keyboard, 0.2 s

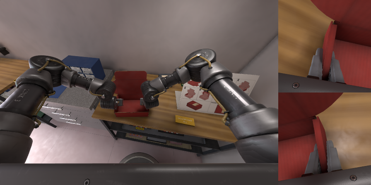R 61 590 404, -1 83 56, 100 0 1, 10. L -164 592 397, -1 84 55, 100 0 1, 9. Base. Head 0 50. Camera 628, 0 77 64, 100 0 0

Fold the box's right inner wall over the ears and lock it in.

R> f4 w1 x3 L> x3
